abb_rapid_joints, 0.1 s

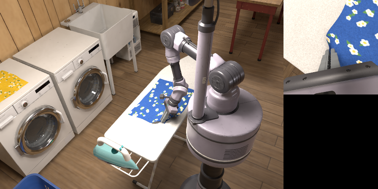R joints -26 74 124 -28 -43 -17, 282 232 897, 1 42 -91, 100 -2 0, 4. Torso joints 385. Camera -761 487 2137, 72 -10 -68, -21 -97 -8
MoveAbsJ [-26.0,74.1,123.9,-28.0,-42.7,-16.7], vmax, fine, tool0;
g_MoveTo 4.4;
Set_torso [385.2];

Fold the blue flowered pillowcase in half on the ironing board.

MoveAbsJ [-27.1,72.6,125.6,-26.9,-43.2,-16.5], vmax, fine, tool0;
g_MoveTo 0.0;
